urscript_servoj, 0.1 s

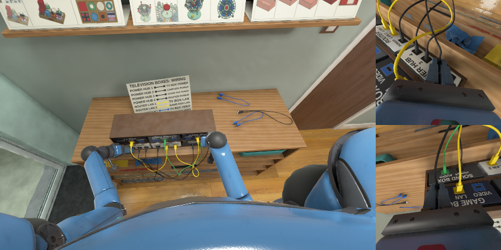R joints -10 -14 122 -6 -84 15, 430 -179 124, 42 -4 -91, 10 100 0, 10. L joints 27 5 81 40 -87 -28, 487 260 38, 29 -57 -77, 8 81 -57, 9. Torso joints 742. Base. Camera 95 -11 873, 52 -9 -85, -17 -99 0
servoj([-0.1748, -0.2427, 2.1229, -0.1134, -1.4629, 0.2634]) # right
rq_move(229) # right
servoj([0.4627, 0.0891, 1.4136, 0.6944, -1.5135, -0.4913]) # left
rq_move(230) # left
set_torso([0.742])
set_base([0.000, 0.000, 0.0000])

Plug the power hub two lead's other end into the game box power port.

servoj([-0.1665, -0.2258, 2.1050, -0.1095, -1.4627, 0.2554]) # right
rq_move(255) # right
servoj([0.4583, 0.0941, 1.4064, 0.7017, -1.4946, -0.4921]) # left
rq_move(255) # left
set_base([0.000, 0.000, 0.0006])
